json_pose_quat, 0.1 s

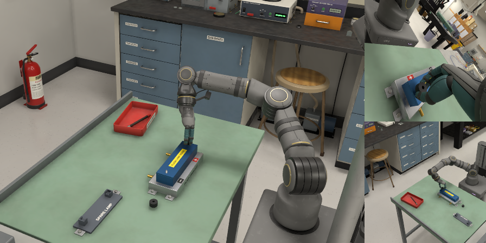R 457 -94 86, 0 0 -100, -40 92 0, 17, tips 13 24 104, 18 54 106, 3 52 105. Base. Camera 43 1015 842, 32 -80 -50, -92 -40 5
{"arm": {"position": [0.457, -0.094, 0.086], "rotation": [0.000, 0.203, -0.979, -0.001], "gripper": 0.017, "thumb": [0.013, 0.024, 0.104], "index": [0.018, 0.054, 0.106], "middle": [0.003, 0.052, 0.105]}, "base": [0.000, 0.000, 0.000]}

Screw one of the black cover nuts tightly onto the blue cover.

{"arm": {"position": [0.456, -0.095, 0.086], "rotation": [0.001, 0.203, -0.979, 0.000], "gripper": 0.002, "thumb": [0.015, 0.039, 0.100], "index": [0.017, 0.043, 0.102], "middle": [0.004, 0.048, 0.104]}}
